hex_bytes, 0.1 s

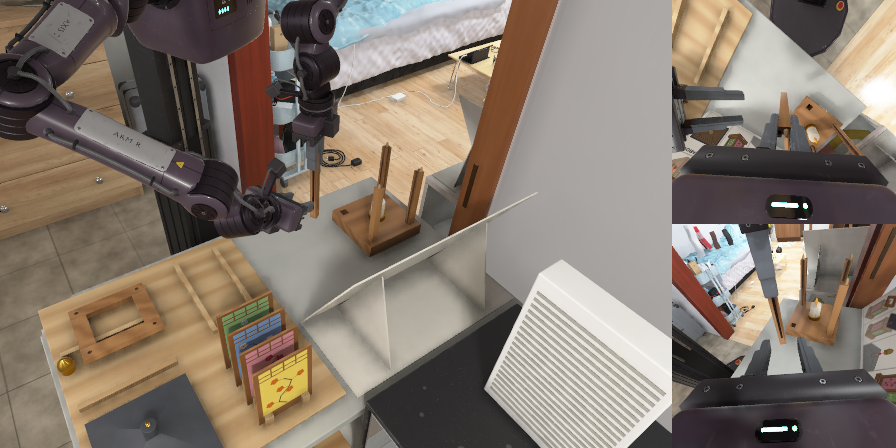R -48 642 772, 42 47 77, 86 4 -50, 38. L -17 593 850, 0 100 1, 41 -1 91, 16. Base. Camera 814, 3 67 74, 100 -4 0

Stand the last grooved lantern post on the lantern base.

7768836CC7D46B8876B887C186F7EC810801691FEC800800800
